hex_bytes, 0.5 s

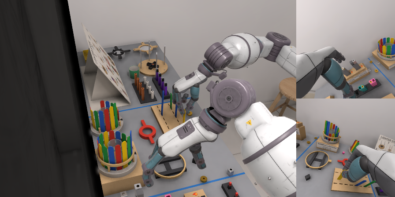R 140 829 1008, -4 98 -18, -100 -4 -2, 0, tips 21 47 153, 25 64 154, 9 54 88. L 65 644 544, 0 100 0, 96 0 27, 119, tips 22 14 152, 30 -130 154, 6 -130 154. Base. Camera 975, 0 61 79, 100 1 0

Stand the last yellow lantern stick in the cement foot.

6C6D3760F73C7BDC06FF28008008008008008008008017B6800800800800800800000800800800800800800800800800800800800
